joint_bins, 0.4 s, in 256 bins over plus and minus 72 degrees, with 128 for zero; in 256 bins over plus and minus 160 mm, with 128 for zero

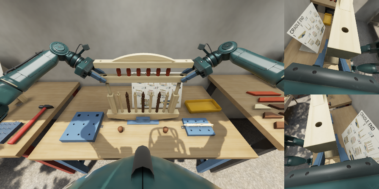R joints 89 50 -83 70 135 -79 106, 551 -211 371, -1 77 -64, 100 2 0, 36. L joints 75 48 -60 74 120 -84 115, 546 200 370, 0 -77 -64, -100 0 0, 36. Torso joints 364. Base. Head 0 42. Camera 114 0 639, 75 0 -67, 0 -100 0

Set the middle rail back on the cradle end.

128 128 124 128 130 131 125 0 127 129 125 128 129 131 125 0 128 128 128 128 128 128
